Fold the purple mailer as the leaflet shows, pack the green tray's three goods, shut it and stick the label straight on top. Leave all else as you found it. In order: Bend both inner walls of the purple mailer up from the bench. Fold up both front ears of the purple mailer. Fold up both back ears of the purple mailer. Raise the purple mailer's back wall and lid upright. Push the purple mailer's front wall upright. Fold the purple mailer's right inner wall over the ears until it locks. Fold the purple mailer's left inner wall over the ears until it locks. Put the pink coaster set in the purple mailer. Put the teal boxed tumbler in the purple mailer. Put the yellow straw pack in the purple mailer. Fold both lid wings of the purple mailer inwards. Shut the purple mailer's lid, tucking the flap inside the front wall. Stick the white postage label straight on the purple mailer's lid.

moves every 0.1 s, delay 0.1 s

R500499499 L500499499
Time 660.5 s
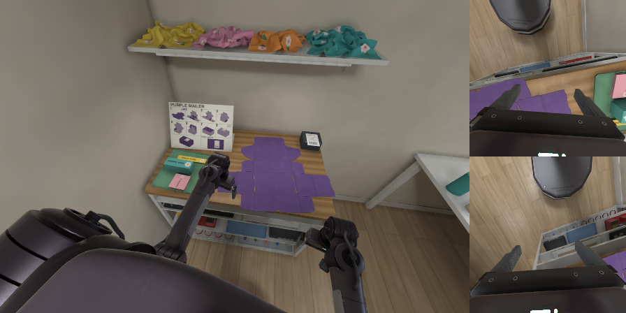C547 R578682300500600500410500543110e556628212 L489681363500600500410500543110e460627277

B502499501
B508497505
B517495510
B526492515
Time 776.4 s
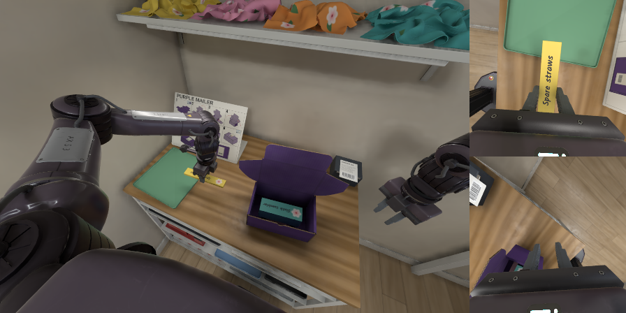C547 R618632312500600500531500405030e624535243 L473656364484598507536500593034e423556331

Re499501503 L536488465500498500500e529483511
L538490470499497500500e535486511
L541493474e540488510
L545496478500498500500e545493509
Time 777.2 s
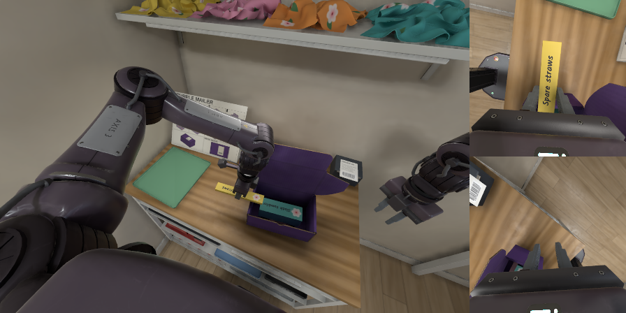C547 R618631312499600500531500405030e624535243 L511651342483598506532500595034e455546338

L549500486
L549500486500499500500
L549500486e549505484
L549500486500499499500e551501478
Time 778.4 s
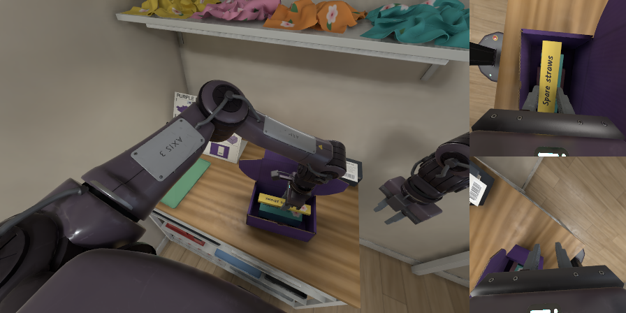C547 R618632312500600500531500405030e624535243 L550652333484599505528500596034e496548326

L500521505
L499514502
L498511500
L498509499501500500513
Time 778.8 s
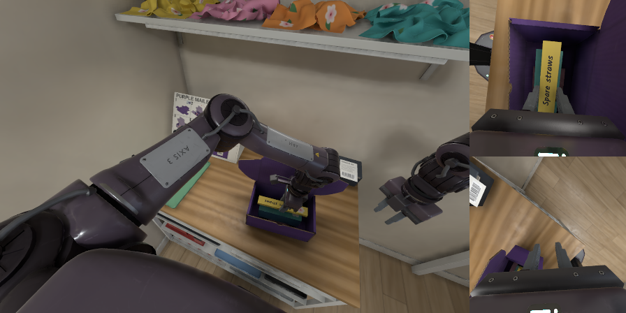C547 R618632312499600500531500405030e623535243 L550661335483599504528500596033e497553324

L498505499
hold
hold
hold
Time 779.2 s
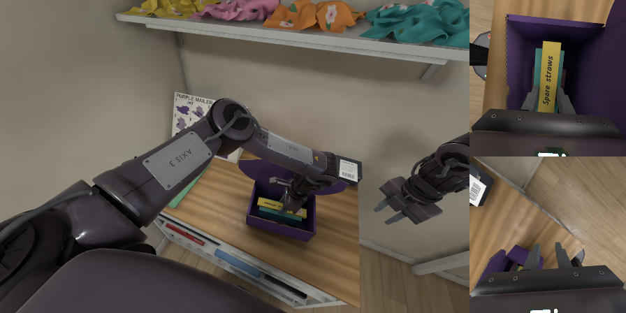C547 R618632312499600500531500405030e623535243 L550663335483598505528500596046e498555324

hold
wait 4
L498500501
L498500502
L498500501
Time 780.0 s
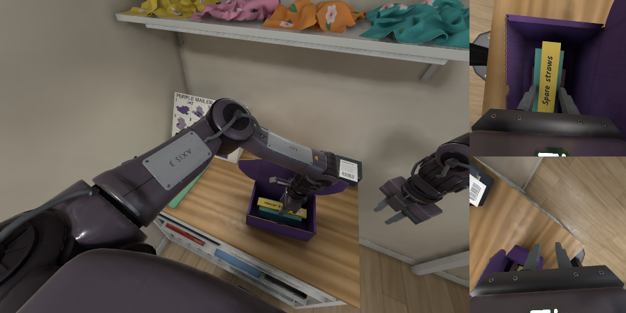C547 R618632312499600500531500405030e623535243 L550663335483598505528500596046e498556324

hold
hold
R498497502500492500500 L496479499
R498495504500484500500 L492460499499500499497
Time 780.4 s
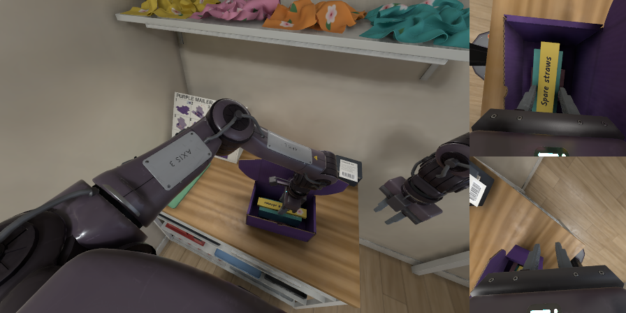C547 R618632312499600500533500405030e623535243 L549662335483598505528500596046e498556324

R498495505500482500500 L480459503498499496500e468470518
R498495506500482500500 L468467505497499493500
R497494506501481499500 L462472507497500491500
R497495506501481499500 L460473508497500490495
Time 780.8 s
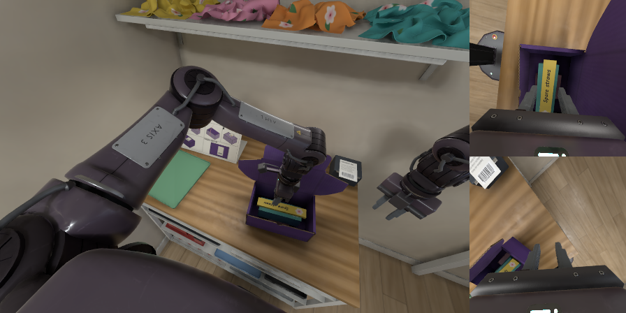C547 R617630315499600500558500418030e621533245 L540646337491600502528500596043e483544332

R499495505500482500500 L460473507497500491500
R499495504500482500500 L461474507497500491500e440486502
R499496504500482500500 L462475509496500491500
R499495505500482500500 L464476513496500491497
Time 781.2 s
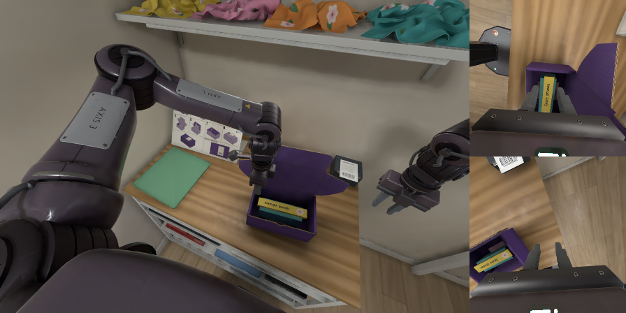C547 R617628318500600500579500438030e620531247 L523634341506600498528500596038e454536336

R499495506500482500500 L467478520497500491500
R499496505500482500500e498505507 L470481527497500491500
R499496505501481500500e499506506 L473485533497500492500
R499496505500482500500 L479488537497500492500
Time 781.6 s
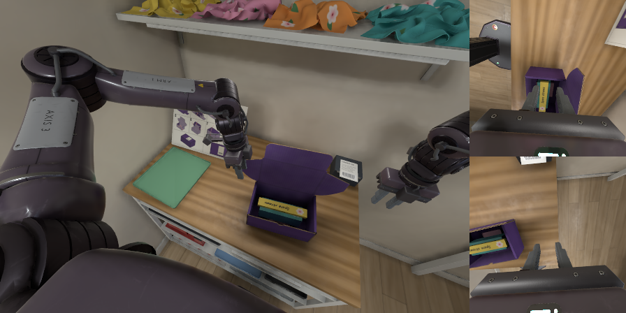C547 R618626320500600500593500463030e619531250 L509625351520598493528501596035e430535331

R499497505500482500500 L493497538497500491500
R498497505500482500500 L504505537497500491500
R498497505500482500500 L506505522
R498497505501481500500 L503501506
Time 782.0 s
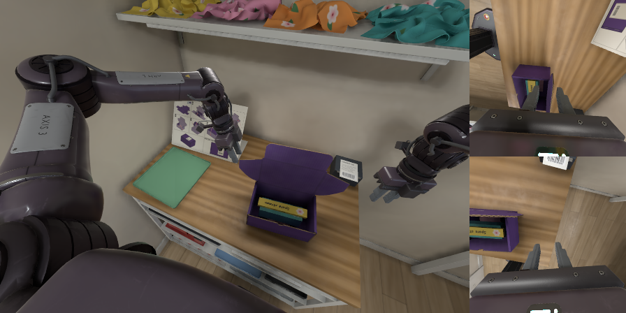C548 R617625323500600499600500494030e617529252 L507625368532594488529502596035e427539330

R497497505502482501500e499506505
R496497505503483503500
R496499505504483503500
R495499507505482503500
